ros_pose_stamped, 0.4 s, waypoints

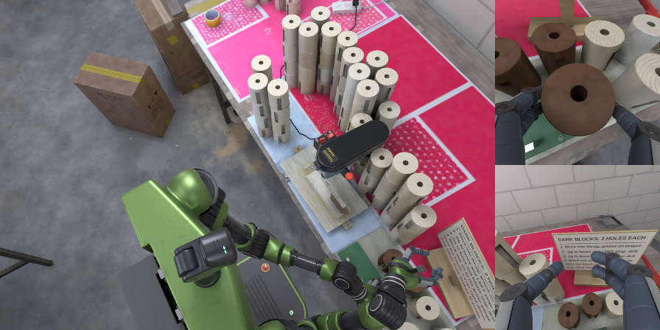R 587 -249 1147, 89 -15 -42, -17 -99 0, 40, tips 0 -29 145, 12 28 146, -12 28 146. L 483 -279 822, 62 -32 -71, -46 -89 0, 74, tips 0 46 145, 12 -46 146, -12 -45 146. Base. Camera 153 -191 2319, 10 41 -91, 86 -49 -13
right_pose: {position: {x: 0.5874, y: -0.2494, z: 1.1475}, orientation: {x: 0.840, y: -0.073, z: 0.536, w: 0.045}}
right_gripper: {position: 0.0397}
right_thumb: {thumb_x: 0.0000, thumb_y: -0.0291, thumb_z: 0.1453}
right_index: {index_x: 0.0115, index_y: 0.0275, index_z: 0.1461}
right_middle: {middle_x: -0.0115, middle_y: 0.0279, middle_z: 0.1464}
left_pose: {position: {x: 0.4834, y: -0.2790, z: 0.8217}, orientation: {x: 0.900, y: -0.218, z: 0.368, w: 0.087}}
left_gripper: {position: 0.0744}
left_thumb: {thumb_x: 0.0000, thumb_y: 0.0458, thumb_z: 0.1453}
left_index: {index_x: 0.0115, index_y: -0.0459, index_z: 0.1463}
left_middle: {middle_x: -0.0115, middle_y: -0.0455, middle_z: 0.1462}
base: {forward: 0.0000, left: 0.0000, turn_left: 0.000}

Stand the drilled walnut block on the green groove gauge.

right_pose: {position: {x: 0.5872, y: -0.2493, z: 1.1476}, orientation: {x: 0.840, y: -0.073, z: 0.536, w: 0.045}}
right_gripper: {position: 0.0399}
right_thumb: {thumb_x: 0.0000, thumb_y: -0.0291, thumb_z: 0.1451}
right_index: {index_x: 0.0115, index_y: 0.0274, index_z: 0.1461}
right_middle: {middle_x: -0.0115, middle_y: 0.0277, middle_z: 0.1464}
left_pose: {position: {x: 0.4821, y: -0.2790, z: 0.8173}, orientation: {x: 0.900, y: -0.218, z: 0.368, w: 0.087}}
left_gripper: {position: 0.0594}
left_thumb: {thumb_x: 0.0000, thumb_y: 0.0133, thumb_z: 0.1399}
left_index: {index_x: 0.0115, index_y: -0.0193, index_z: 0.1426}
left_middle: {middle_x: -0.0115, middle_y: -0.0189, middle_z: 0.1424}
base: {forward: 0.0000, left: -0.0001, turn_left: 0.000}
